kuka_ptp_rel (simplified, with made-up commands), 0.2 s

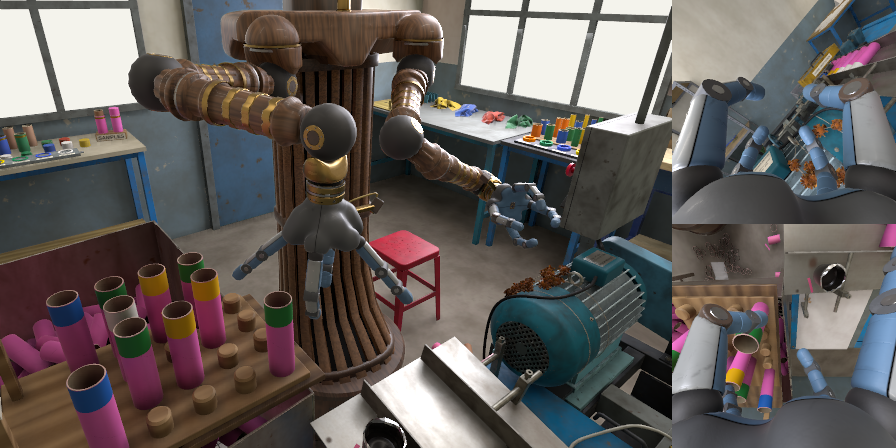R joints 54 100 -95 87 98 -87 68, 748 -407 1141, -1 -5 -100, 81 -58 2, 69, tips 0 -44 179, 146 0 158, 0 45 179, -146 0 157. L joints -43 83 137 134 28 -116 -29, 644 245 1085, 97 -26 0, -26 -97 0, 79, tips 0 50 179, 49 0 179, 0 -49 179, -49 0 179. Torso joints 400. Base. Camera 1321 -666 1598, -80 40 -45, 44 90 1

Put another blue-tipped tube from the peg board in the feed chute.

R: PTP_REL {A1 2.92, A2 0.18, A3 -0.09, A4 -2.54, A5 0.93, A6 0.24, A7 -2.97}
R: GRIP(69.2)
L: PTP_REL {A1 -0.01, A2 0.08, A3 -0.10, A4 0.11, A5 -0.08, A6 -0.03, A7 0.07}
L: GRIP(79.1)
SET_torso({t1 -1.1})
